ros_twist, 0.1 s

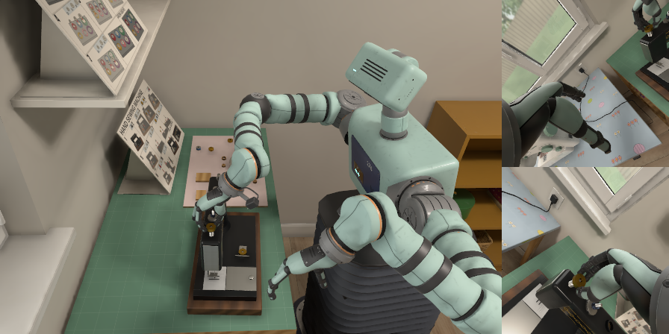R 553 89 256, -1 0 -100, 100 -10 -1, 14, tips 6 26 103, 20 53 105, 5 51 103. L 413 363 343, 0 0 -100, -100 0 0, 81, tips 13 10 103, 18 -89 104, 3 -90 105. Base. Camera 604 809 966, -16 -79 -59, -98 18 3

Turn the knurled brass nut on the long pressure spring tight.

right_twist: {linear: {x: -0.005, y: 0.002, z: 0.004}, angular: {x: 0.01, y: -0.05, z: -0.25}}
right_gripper: {position: 0.000}
right_thumb: {thumb_x: -0.002, thumb_y: -0.014, thumb_z: 0.004}
right_index: {index_x: 0.000, index_y: 0.000, index_z: 0.000}
right_middle: {middle_x: 0.000, middle_y: 0.000, middle_z: 0.000}
left_twist: {linear: {x: -0.003, y: 0.002, z: 0.000}, angular: {x: 0.00, y: 0.00, z: 0.00}}
left_gripper: {position: 0.081}
left_thumb: {thumb_x: 0.000, thumb_y: 0.000, thumb_z: 0.000}
left_index: {index_x: 0.000, index_y: 0.000, index_z: 0.000}
left_middle: {middle_x: 0.000, middle_y: 0.000, middle_z: 0.000}
cmd_vel: {linear: {x: 0.000, y: 0.000}, angular: {z: 0.00}}
